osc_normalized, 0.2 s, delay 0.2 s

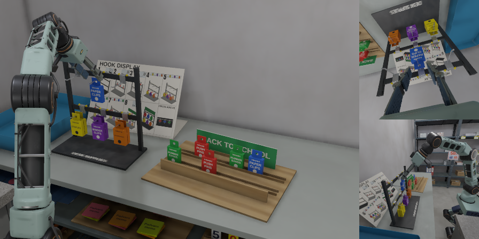R 625 270 323, 65 3 -76, -5 100 0, 52. Base. Camera -437 -622 780, 81 41 -43, 45 -89 -1

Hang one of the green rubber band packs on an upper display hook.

[-0.123, -0.222, -0.027, -0.013, 0.094, -0.025, 0.25, 0.000, 0.000, 0.000]
